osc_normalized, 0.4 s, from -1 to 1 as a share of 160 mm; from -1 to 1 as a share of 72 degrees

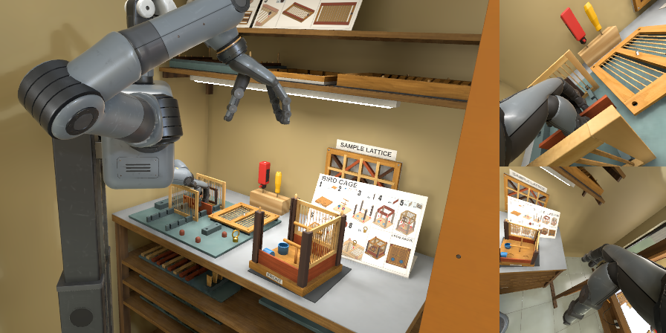R 301 -241 1441, 0 0 -100, 100 0 0, 96, tips 17 -13 122, 29 106 123, 6 107 125, -18 107 121. L 281 612 892, 10 7 -99, -78 -61 -12, 10, tips 16 -34 123, 25 -60 125, 6 -60 124, -13 -36 63. Camera 94 -1092 1588, 22 93 -29, 98 -21 6

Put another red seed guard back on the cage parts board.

[0.000, 0.000, 0.000, 0.000, 0.000, 0.000, -1.00, 0.000, 0.000, 0.000, 0.000, 0.000, 0.000, 0.000, 0.000, 0.000, 0.000, 0.000, 0.000, -0.001, 0.000, 0.036, 0.000, 0.000, 0.000, 0.63, 0.000, 0.000, 0.000, -0.005, 0.001, -0.007, 0.000, 0.000, 0.000, -0.001, -0.016, 0.010]
